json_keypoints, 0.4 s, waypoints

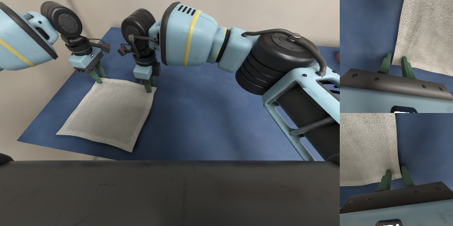R 534 81 15, -3 2 -100, 98 -19 -4, 28. L 587 300 15, -3 0 -100, -98 19 3, 28. Base. Head 0 61. Camera 214 0 374, 48 0 -87, 0 -100 0
{"right": {"points": [538.3, 78.6, 134.9, 510.5, 85.6, 15.9, 557.6, 76.5, 14.1]}, "left": {"points": [590.6, 299.6, 134.9, 563.2, 304.4, 15.7, 610.4, 295.2, 14.2]}, "base": [0.0, 0.0, 0.000], "head": [0.001, 1.066]}

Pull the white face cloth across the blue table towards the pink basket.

{"right": {"points": [532.5, 80.9, 133.1, 510.5, 85.9, 13.9, 546.0, 79.1, 12.6]}, "left": {"points": [584.6, 301.2, 133.1, 564.6, 304.3, 13.6, 597.0, 298.0, 12.6]}, "base": [0.0, -0.2, 0.000]}
